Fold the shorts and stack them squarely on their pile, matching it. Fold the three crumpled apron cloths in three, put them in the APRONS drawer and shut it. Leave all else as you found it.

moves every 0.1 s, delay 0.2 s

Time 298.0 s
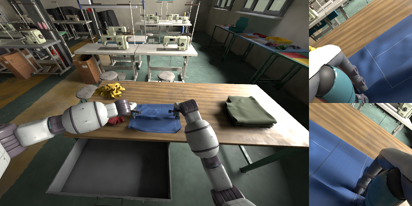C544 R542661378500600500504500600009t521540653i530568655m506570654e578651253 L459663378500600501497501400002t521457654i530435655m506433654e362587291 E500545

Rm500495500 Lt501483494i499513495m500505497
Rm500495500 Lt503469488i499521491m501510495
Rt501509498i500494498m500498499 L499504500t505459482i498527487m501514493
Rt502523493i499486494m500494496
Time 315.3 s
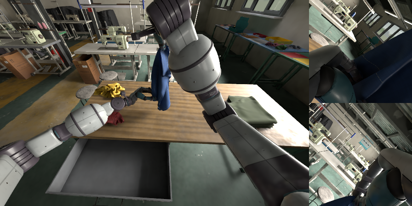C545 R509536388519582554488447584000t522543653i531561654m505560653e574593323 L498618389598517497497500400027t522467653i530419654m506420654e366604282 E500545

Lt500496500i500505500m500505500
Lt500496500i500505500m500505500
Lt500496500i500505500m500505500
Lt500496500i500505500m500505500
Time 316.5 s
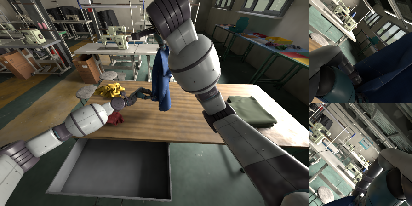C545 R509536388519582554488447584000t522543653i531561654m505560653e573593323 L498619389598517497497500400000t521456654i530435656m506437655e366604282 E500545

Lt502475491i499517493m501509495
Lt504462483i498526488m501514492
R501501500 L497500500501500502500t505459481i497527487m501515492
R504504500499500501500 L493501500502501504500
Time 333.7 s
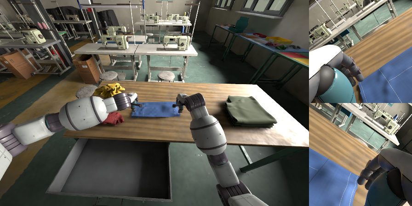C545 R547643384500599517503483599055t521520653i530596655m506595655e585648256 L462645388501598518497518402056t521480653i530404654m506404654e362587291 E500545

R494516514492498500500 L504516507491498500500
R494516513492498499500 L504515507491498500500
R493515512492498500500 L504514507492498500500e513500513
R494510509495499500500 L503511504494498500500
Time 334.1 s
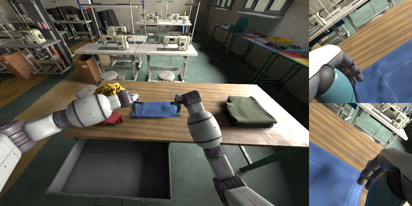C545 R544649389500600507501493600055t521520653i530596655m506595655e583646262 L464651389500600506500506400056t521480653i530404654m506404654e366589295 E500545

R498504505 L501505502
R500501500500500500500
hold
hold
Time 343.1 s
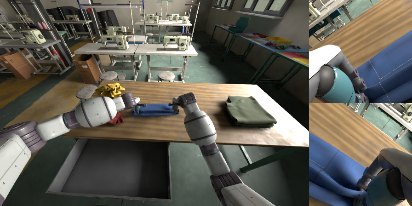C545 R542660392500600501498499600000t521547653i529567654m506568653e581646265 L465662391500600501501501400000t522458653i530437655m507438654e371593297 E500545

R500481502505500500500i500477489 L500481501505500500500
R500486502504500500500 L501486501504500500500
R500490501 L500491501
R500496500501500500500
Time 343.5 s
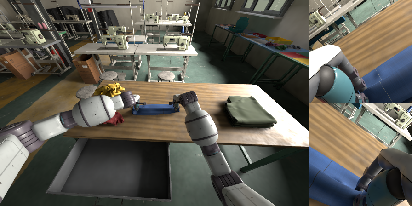C545 R542653393500600508499492600000t521547653i529567654m507567654e581646265 L465654392500600508501508400000t522458653i530437655m507438654e370592297 E500545

L500499500
hold
hold
hold
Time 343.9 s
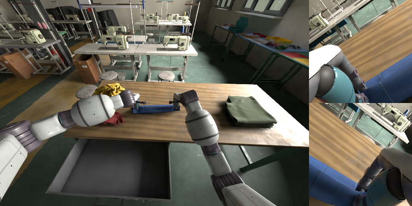C545 R542650393500599510499490599000t521547653i528567654m506567654e581646265 L465651393500600510501510400000t522458653i530437655m507438654e369591296 E500545

hold
R500495501501500500500 L500495502501500500500e499495502
R501489502 L500489504502500500500
R501482502503501500500 L500482505503501500500
R500479501503501500500 L500480503503501500500
R500476500504501500500 L499475502504501500500
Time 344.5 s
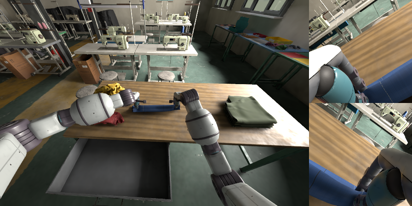C545 R543647394500599511499489599000t521547653i528567654m506567654e581645266 L465648394500599512501512401000t522458653i530437655m507438654e369590297 E500545

R500473500504501500500 L499472500504501500500
R500472496503500500500 L500472497503501500500e493489500
R499470492502500500500 L500471493502501500500e492487500
R500471487502501500500 L500471489502501500500e491487498
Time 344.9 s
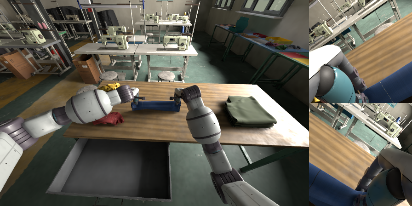C545 R543637394500599517501483599000t521547653i528567654m506568654e581645268 L465638395500599517499517401000t522458653i530437655m507438654e367587297 E500545

R499473483502501500500 L500473485e491490496
R499478480 L499478482501501500500e491492495
R500484478500501500500 L499484481501501500500e491494494
R500490477 L499490480e491496493
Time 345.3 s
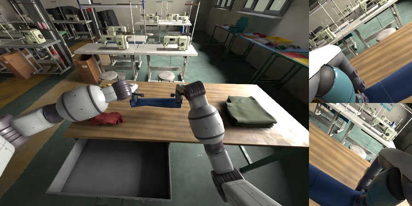C545 R542625389500598520502480598000t520547653i528567654m506568654e582644269 L465626390500598520498520402000t522458653i530437655m507438654e364582296 E500545

R499493476 L500492478499500500500e493496493
R499496474498500500500 L500496475498500500500e492497492
R500496472 L499497473498500500500e492497492
R500498472498500499500 L499499472e492498492
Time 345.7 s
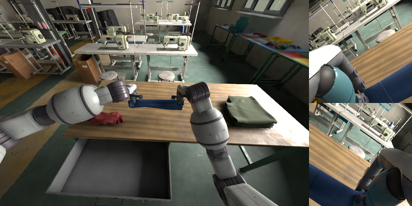C545 R542620378500598520502480598000t520547653i528567654m506568654e583646264 L465621380501598520498520402000t522458653i530437655m507438654e359580292 E500545

R499498475498501499500 L499498475498500500500
R499499479 L499499480
R500500484498500500500 L500500485
R500500492 L500501491499501501500
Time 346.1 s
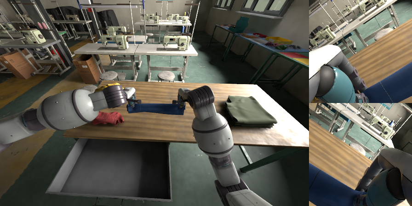C545 R542619368501598519503481598000t520547653i528567654m506568654e584647260 L464620370501598518498518402000t522458653i530437655m507438654e357579290 E500545

hold
R500501500
hold
hold
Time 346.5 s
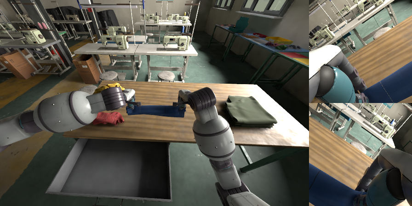C545 R541619365501598517503483598000t520547653i528567654m506568654e584648258 L464620367500598518497518402000t522458653i530437655m507438654e355579288 E500545

hold
hold
hold
hold
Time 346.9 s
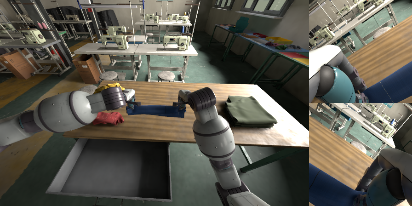C545 R542619365501599517503483598000t520547653i528567654m506568654e584648258 L464621367500598517497517402000t522458653i530437655m507438654e356579288 E500545

hold
hold
hold
hold
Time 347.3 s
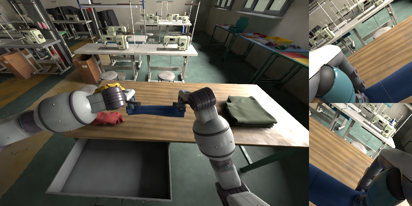C545 R542619365501599517503483598000t520547653i528567654m506568654e584648258 L464621367500598517497517402000t522458653i530437655m507438654e356579288 E500545

B499502500
B498505500
B495510499
B493516499
B490521499
B489525499
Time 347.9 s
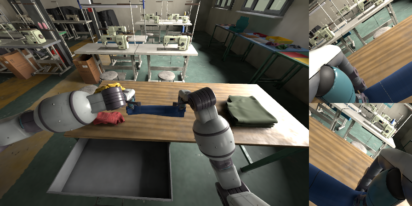C545 R541619364500599517503483598000t520547653i528567654m506568654e584648258 L464621367500598517497517402000t522458653i530437655m507438654e355579288 E500545

B487528498
B485532498
B484535498
B483537498
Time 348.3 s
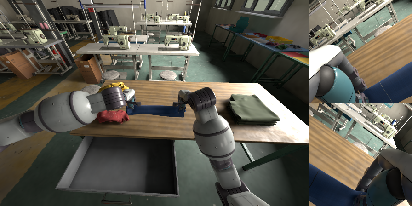C545 R542619365501599517503483598000t520547653i528567654m506568654e583648257 L464621367500598517497517402000t522458653i530437655m507438654e354579287 E500545

B482538498
B482539498
B482539498
B482539498
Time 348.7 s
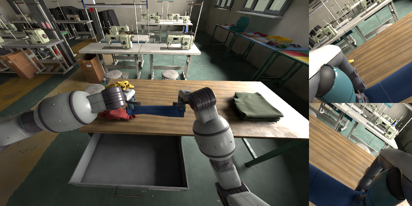C545 R542619365501599517503483598000t520547653i528567654m506568654e583648257 L464621367500598517497517402000t522458653i530437655m507438654e354579287 E500545

B483538498
B484536498
B485533498
B486529498
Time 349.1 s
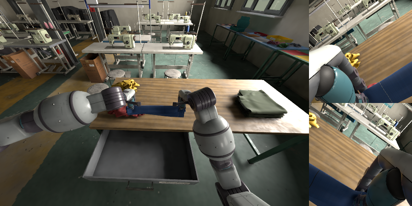C545 R542619365501599517503483598000t520547653i528567654m506568654e584648258 L464621367500598517497517402000t522458653i530437655m507438654e356579288 E500545

B488525498
B490521499
B492517499
B494513500
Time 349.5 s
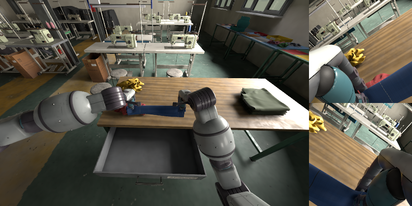C545 R542619365501598517503483598000t520547653i528567654m506568654e585648258 L464621367500598517497517402000t522458653i530437655m507438654e356579288 E500545

B497508500
hold
hold
hold
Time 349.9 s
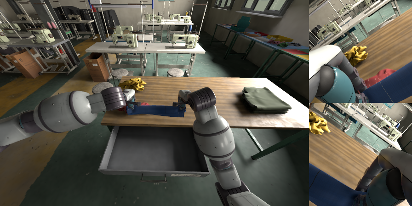C545 R542619365501598517503483598000t520547653i528567654m506568654e585648258 L464621367500598517497517402000t522458653i530437655m507438654e356579288 E500545

hold
hold
hold
hold
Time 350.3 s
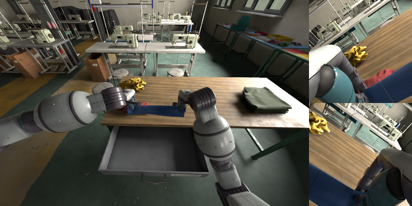C545 R541619365501599517503483598000t520547653i528567654m506568654e584648258 L464621367500598517497517402000t522458653i530437655m507438654e355579288 E500545

hold
hold
hold
R500500499 L500500499
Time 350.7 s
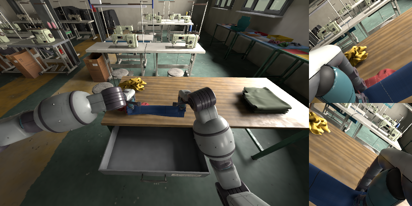C545 R542619365501599517503483598000t520547653i528567654m506568654e584648258 L464621367500598517497517402000t522458653i530437655m507438654e356579288 E500545

R499501494 L499501494
R498502487499500500500 L498502487499500500500
R497504480498500500500 L497504480498500500500
R496506476497500500500 L497507476497500500500
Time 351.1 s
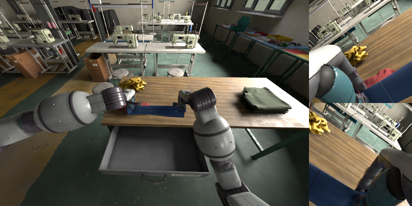C545 R541619364501599517503483598000t520547653i528567654m506568654e584648257 L464621366500598517497517402000t522458653i530437655m507438654e355579288 E500545

R496510474497500500500 L496510474497500500500
R497512473497500500500 L496512474497500500500
R498515476496500500500 L497515476496500500500e493500490
R498516478496500500500 L499517479496500500500
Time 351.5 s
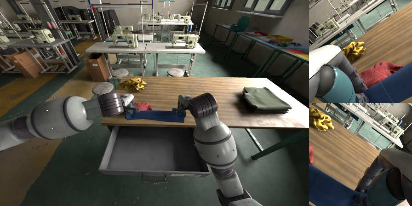C545 R540622355501599514503486599000t520547653i528567654m506568654e584650251 L463623357500599514497514401000t522458653i530437655m507438654e353580284 E500545

R499520481496500500500 L500520482497500500500
R499523483497500500500 L499524483497500500500
R500528485497500500500 L499527485496500500500
R500530487497500500500 L499529487496500500500
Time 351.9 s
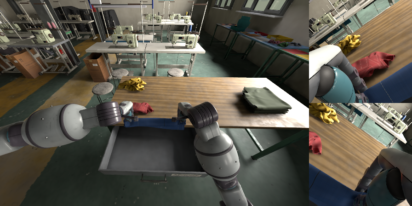C545 R539629345500600510503490599000t520547653i528567654m506568654e585652242 L462630348501600510497510401000t522458653i530437655m507438654e350581280 E500545

R500531490496500500500 L500531490497500500500e501509495
R499531493497500500500 L500532493497500500500e501508496
R500532495497500500500 L500532496497500500500e503509496
R500532497 L500532497e503511495
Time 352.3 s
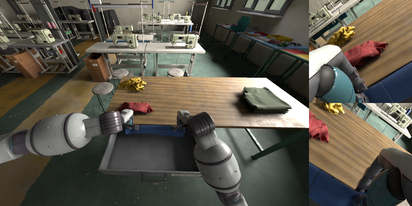C545 R539641339500600505503495600000t520547653i528567654m506567654e586654231 L462642342500600505497505400000t522458653i530437655m507438654e350585276 E500545

R500532498499500501500 L500532498498500500500e504511495
R500533498498500501500 L500532498e504512496
R501529497 L500529498499500500500e503510496
R500528494499500500500 L500528494499500500500e502510495
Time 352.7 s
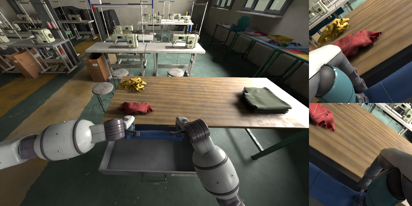C545 R539654338500600502503498600000t520547653i528567654m506567654e587654222 L462656340500600501497501400000t522458653i530437655m507438654e351590275 E500545

R500522486 L500522486
R499521477 L499520478
R499518473499500500500 L499518473498500500500
R499516472497500500500 L499517473497500500500
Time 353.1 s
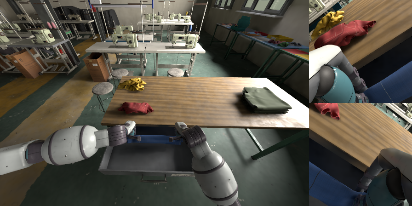C545 R539666335500600500503500600000t520547653i528567654m506567654e587654214 L462667337500600500497500400000t522458653i530437655m507438654e352594272 E500545

R500515474495500500500 L500516474496500500500
R500516475494500500500 L500517475495500500500e498502494
R499516479494500500500 L499516479494500500500
R499516483494500500500 L499516484493500500500
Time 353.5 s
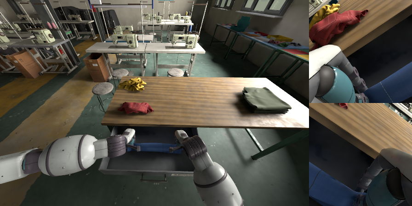C545 R538673324500600496503504600000t520547653i528567654m506567654e588653203 L461674326500600496497496400000t522458653i530437655m507438654e351597267 E500545

R500514488494500500500 L499514488494500500500
R500511492496500500500e503499498 L500511492496500500500
R500506496498500500500 L500506495
L500502498499500500500
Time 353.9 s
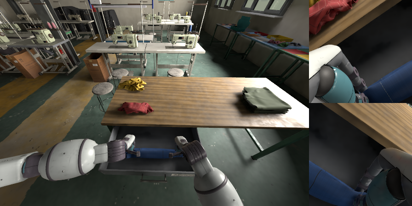C545 R538679316499599488503512599000t520547653i528567654m507567654e588652198 L461680319500599488497488401000t522458653i530437655m507438654e351597266 E500545

hold
hold
hold
hold
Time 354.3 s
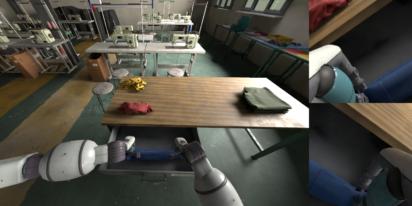C545 R538680315499599486503514599000t520547653i528567654m507567654e589652197 L461682317500599486497486401000t522458653i530437655m507438654e351598266 E500545

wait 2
R500503498 L500503498
R500506496499500500500 L500506496499500501500
R500511494 L500510494
R500513494499501500500 L500513494499501500500
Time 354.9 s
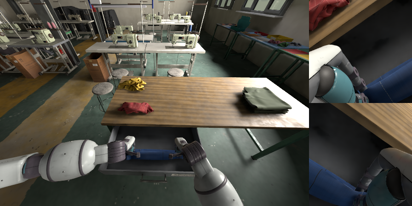C545 R538681314499599486503514599000t520547653i528567654m507567654e589652197 L461682317500599486497486401000t522458653i530437655m507438654e351598266 E500545

R500516494 L499516495500501500500
R500516496502500500500 L499517497501500500500
R500517497504500500500 L500516498504500500500
R500515498506500500500 L500515498506500500500e502506494
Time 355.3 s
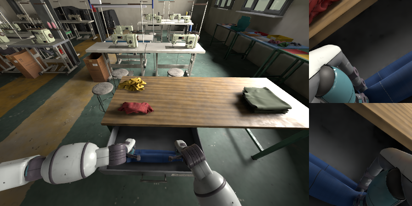C545 R538686312499599485504515599000t520547653i528567654m507567654e589651194 L461687314499599485496485401000t522458653i530437655m507438654e352600264 E500545

R500512500508500500500 L500513499508500500500
R500510500508500500500 L500510501508500500500
R500507501507500500500 L500506501507500499500
R500504501505500500500 L499504500505500499500
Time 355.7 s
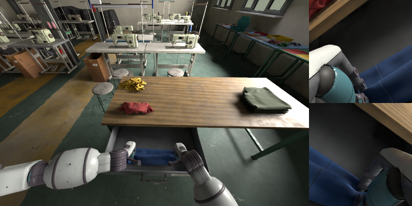C545 R538693312500600494504506600000t520547653i528567654m506568654e589649186 L461694314499600494496494400000t522458653i530437655m507438654e353604261 E500545

L499503500
hold
hold
hold
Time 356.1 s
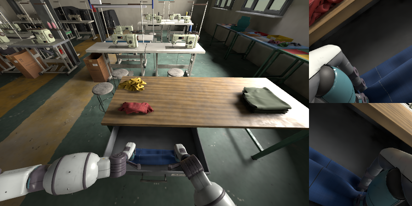C545 R538694313499600499504501600000t520547653i528567654m506568654e589648184 L461695315500600500496500400000t522458653i530437655m507438654e353604260 E500545

Rt505532486i501481492m500492496 Lt504466486i499522490m500508495
Rt502508496i502501499m499508500 L500501501t501489496i500499499m499490500
R500501501t501480500i502524501m499520501 Lt500515500i500473501m499473501
R500501502t501469501i502531501m500525501 Lt500527500i500468500m500470501
R500500502t500467501i501529500m500520500 L500501501t500531501i500471499m500479500
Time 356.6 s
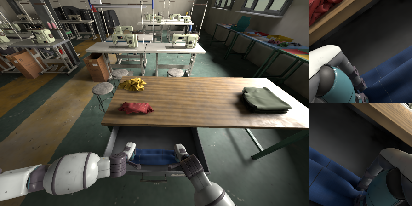C545 R538694312500600499504501600003t521548652i528569654m506572654e589648184 L461695315500600500496500400002t522456652i530435655m506432654e353604260 E500545

Rt500483500i501513499m500514500 L500500502t500516500i500484498m500486499
R500500501t500495499 Lt500504500i500493499
R500500502 Li500498500
Rt500501500 L500500501
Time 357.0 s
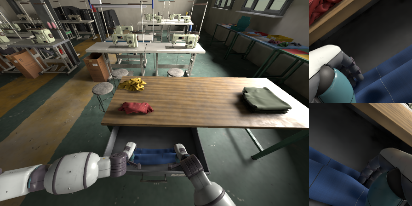C545 R538694313500600499504501600063t521516653i530600654m506598654e589648184 L461695316500600500496500400062t522484653i530401654m506402654e353605260 E500545

L500500502
R500500501
R500501502 L500501501
L500501501
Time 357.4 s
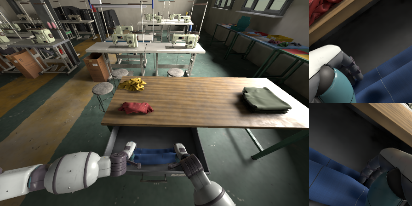C545 R538694313500600499504501600062t521517653i530600654m506599654e588649184 L461695316500600500496500400062t522484653i530401654m506401654e353605260 E500545

R500501501 L500501502
R500501501 L500501502
R500502501
R500502502 L500501501
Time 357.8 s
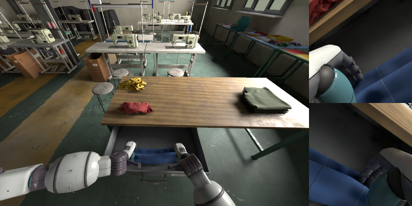C545 R538695314500600499504501600062t521517653i530600654m506599654e588649185 L461696317500600500496500400062t522484653i530401654m506401654e353605260 E500545

L500501501
R500501501 L500501501
R500502501 L500501501
L500501501
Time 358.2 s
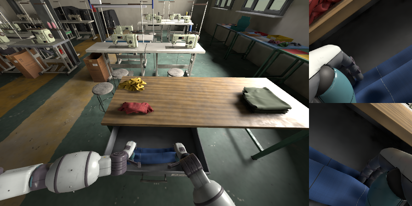C545 R538695315500600499504501600062t521517653i530600654m506599654e588649185 L461696317500600500496500400062t522484653i530401654m506401654e354605260 E500545

R500501501 L500502501
R500501501 L500501501
hold
hold
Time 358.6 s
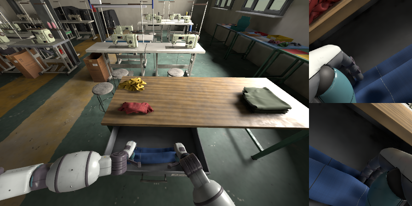C545 R538696315500600500504500600062t521517653i530600654m506599654e588649186 L461697317500600500496500400062t522484653i530401654m506401654e354605261 E500545

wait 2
R500501500m501501500
R500502500 L500502500
hold
R500502500 L500503500
R500502500 L500503501
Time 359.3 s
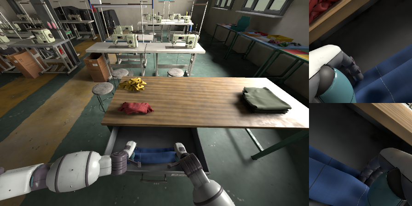C545 R538696315500600500504500600062t521517653i530600654m506599654e588649186 L461697318500600500496500400062t522483653i530401654m506401654e354605261 E500545

Rm500502501
R500502500 L500502500
Rm499502501
Lt500499500
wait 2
Rt500497500i500502500m500505501 L500502501t500502500i500497500m501498500
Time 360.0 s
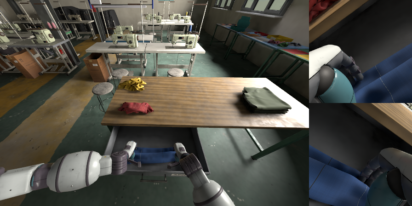C545 R538696315500600500504500600062t521517653i530600654m506599654e588649186 L461697318500600499496499400062t521483653i530401654m506401654e354605261 E500545

R500503502t500494500i500506500m500509501 L500502502t500506500i500494500m501493500
R500503503t500491500i500509500m500514501 L500502503t500511500i500490500m500488500
R500502503t500489500i500510500m500518501 L500502503t500515500i500486500m500485500
R501502503t500489500i500511500m500521500 L500502503t500518499i500484499m500484500
R501503503499500500500t500489500i500511500m500521499 L500502503t501519498i500489499m500483499
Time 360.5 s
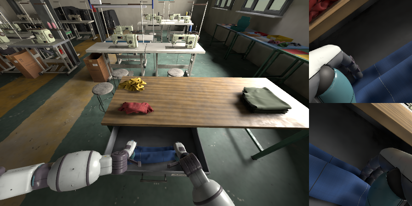C545 R538696316500600500504500600077t521510653i530607654m506607654e588649186 L461697319500600499496499400078t521490653i530393655m506392654e354606261 E500545

R500503504t500489500i499511500m500520498 L500502504t501518498i500492500m500483499
R500502503t500489500i499511500m500518498 L500502504t501517496i500494501m500484498
R500502503t500492500i499506501m500514499 L500502503i500494501m500487499
R501502503i500505499m499507499 L500502503t500505497m500492499
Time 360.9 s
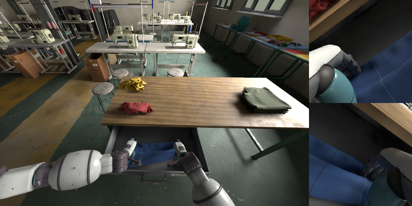C545 R538696317500600501504499600111t521495653i530623654m506631653e588650187 L461698320500600499496499400118t522513652i530378654m506372654e355606261 E500545

R500501504m499500501 L500501503t499496502i500503501m500501501
R500502504i500502499m499496501 L500501503t499486505i500508502m500509502
R500502504m500494502 L500502503t499480506i500510502m500512502
R501503503i501503499m500493501 L500503503t500483504i500508501
